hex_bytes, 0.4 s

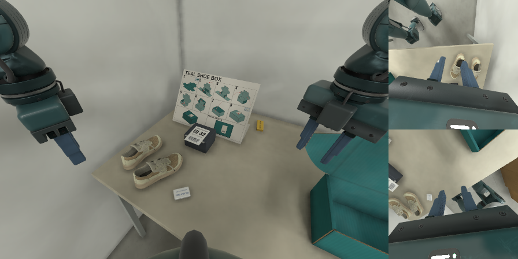R 237 226 217, -1 100 1, 58 1 -81, 36. L -235 228 215, 0 100 1, -68 0 73, 36. Base. Head 0 39. Camera 562, 0 63 78, 100 0 0

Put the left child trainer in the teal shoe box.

800800800800800800AD3800800800800800800AC38859EB8D6800800
